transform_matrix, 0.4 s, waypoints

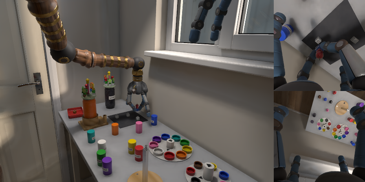R 585 64 527, 0 0 -100, 0 100 0, 195, tips 0 -110 179, 109 0 179, 0 109 179, -109 0 179. L 451 730 81, -1 -1 -100, -90 -44 1, 13, tips 0 17 179, 115 0 177, 0 -16 179, -116 0 176. Base. Camera 294 -323 528, 14 94 -30, 99 -14 1
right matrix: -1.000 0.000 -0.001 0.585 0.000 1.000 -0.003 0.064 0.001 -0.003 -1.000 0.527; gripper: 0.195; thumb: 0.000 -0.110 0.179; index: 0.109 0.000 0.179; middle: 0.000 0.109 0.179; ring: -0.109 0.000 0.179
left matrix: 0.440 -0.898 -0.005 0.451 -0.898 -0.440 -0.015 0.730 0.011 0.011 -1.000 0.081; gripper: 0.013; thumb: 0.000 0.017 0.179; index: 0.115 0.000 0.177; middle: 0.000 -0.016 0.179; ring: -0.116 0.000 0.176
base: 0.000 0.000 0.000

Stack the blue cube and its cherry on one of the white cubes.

right matrix: -1.000 0.000 -0.002 0.585 0.000 1.000 -0.002 0.064 0.002 -0.002 -1.000 0.527
left matrix: 0.437 -0.899 0.000 0.455 -0.899 -0.437 -0.009 0.728 0.008 0.003 -1.000 0.076; gripper: 0.000; thumb: 0.000 0.010 0.175; middle: 0.000 -0.006 0.174
